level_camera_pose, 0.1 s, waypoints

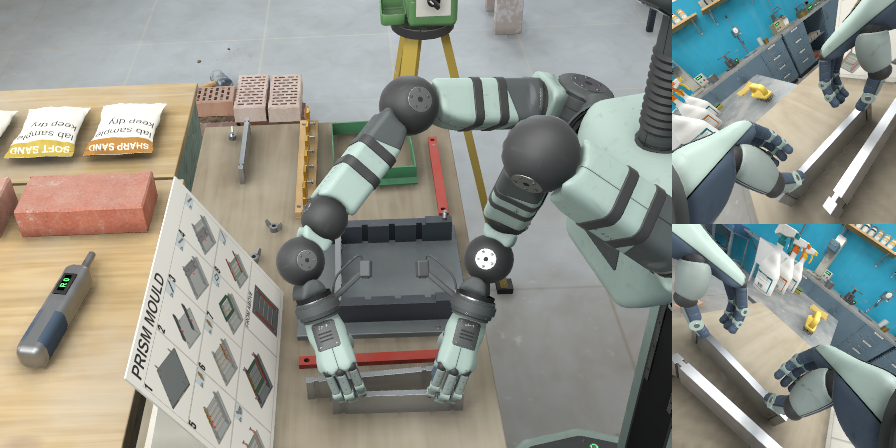R -17 995 865, 28 96 4, 13 0 -99, 20, tips 12 23 104, 18 56 105, 3 55 105, -10 56 102. L 98 998 864, -30 95 6, 17 0 99, 24, tips 12 -21 104, 17 -58 105, 4 -58 105, -11 -59 102. Base. Camera 1065, -3 63 78, 100 5 0
R496749466528596504513500401020t500500500i500500500m500500500r500500500 L524750466470595506517500599024t500500500i500500500m500500500r500500500 B500500500

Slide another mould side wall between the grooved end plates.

R496757467528596504515500401019m500501500 L525759467471596504516501599025
